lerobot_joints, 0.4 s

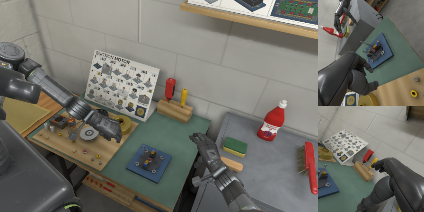R joints 95 53 -128 86 -135 -31 -135, 558 -184 152, 33 56 -76, 49 59 64, 96, tips 15 -12 123, 21 106 124, 4 106 125, -13 107 122, -28 104 102. L joints 106 51 -128 128 43 -33 30, 401 129 117, 29 11 -95, -38 92 -1, 14, tips 15 -27 125, 15 -67 126, 6 -43 74, -10 -41 66, -21 -39 60. Torso joints 320. Base. Camera -17 -388 868, 63 44 -64, 62 -79 7
{"right_j1.pos": 95.4, "right_j2.pos": 52.6, "right_j3.pos": -128.2, "right_j4.pos": 86.3, "right_j5.pos": -134.7, "right_j6.pos": -30.7, "right_j7.pos": -135.0, "right_grip.pos": 100, "right_thumb_x.pos": 14.9, "right_thumb_y.pos": -12.1, "right_thumb_z.pos": 123.1, "right_index_x.pos": 21.1, "right_index_y.pos": 105.7, "right_index_z.pos": 124.2, "right_middle_x.pos": 4.0, "right_middle_y.pos": 106.3, "right_middle_z.pos": 125.3, "right_ring_x.pos": -12.5, "right_ring_y.pos": 106.7, "right_ring_z.pos": 121.6, "right_little_x.pos": -28.1, "right_little_y.pos": 104.4, "right_little_z.pos": 102.2, "left_j1.pos": 106.0, "left_j2.pos": 50.8, "left_j3.pos": -127.8, "left_j4.pos": 127.7, "left_j5.pos": 42.6, "left_j6.pos": -32.5, "left_j7.pos": 29.6, "left_grip.pos": 14, "left_thumb_x.pos": 15.0, "left_thumb_y.pos": -26.6, "left_thumb_z.pos": 124.6, "left_index_x.pos": 15.1, "left_index_y.pos": -67.4, "left_index_z.pos": 126.0, "left_middle_x.pos": 6.2, "left_middle_y.pos": -43.4, "left_middle_z.pos": 74.4, "left_ring_x.pos": -9.9, "left_ring_y.pos": -40.6, "left_ring_z.pos": 65.7, "left_little_x.pos": -21.0, "left_little_y.pos": -38.7, "left_little_z.pos": 59.9, "t1.pos": 319.8, "forward.pos": 0.0, "left.pos": 0.0, "turn_left.pos": 0.0}

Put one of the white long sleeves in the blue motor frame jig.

{"right_j1.pos": 95.4, "right_j2.pos": 52.6, "right_j3.pos": -128.2, "right_j4.pos": 86.3, "right_j5.pos": -134.7, "right_j6.pos": -30.7, "right_j7.pos": -134.9, "right_grip.pos": 100, "right_thumb_x.pos": 14.9, "right_thumb_y.pos": -12.0, "right_thumb_z.pos": 123.1, "right_index_x.pos": 21.1, "right_index_y.pos": 105.6, "right_index_z.pos": 124.3, "right_middle_x.pos": 3.9, "right_middle_y.pos": 106.3, "right_middle_z.pos": 125.3, "right_ring_x.pos": -12.6, "right_ring_y.pos": 106.7, "right_ring_z.pos": 121.6, "right_little_x.pos": -28.2, "right_little_y.pos": 104.3, "right_little_z.pos": 102.2, "left_j1.pos": 106.6, "left_j2.pos": 74.3, "left_j3.pos": -124.0, "left_j4.pos": 128.9, "left_j5.pos": 72.0, "left_j6.pos": -35.1, "left_j7.pos": -2.3, "left_grip.pos": 14, "left_thumb_x.pos": 15.1, "left_thumb_y.pos": -26.4, "left_thumb_z.pos": 124.6, "left_index_x.pos": 14.9, "left_index_y.pos": -67.6, "left_index_z.pos": 126.0, "left_middle_x.pos": 6.1, "left_middle_y.pos": -43.4, "left_middle_z.pos": 74.1, "left_ring_x.pos": -10.0, "left_ring_y.pos": -40.6, "left_ring_z.pos": 65.2, "left_little_x.pos": -20.7, "left_little_y.pos": -38.6, "left_little_z.pos": 59.9, "t1.pos": 319.8, "forward.pos": -0.1, "left.pos": -0.1, "turn_left.pos": 0.0}
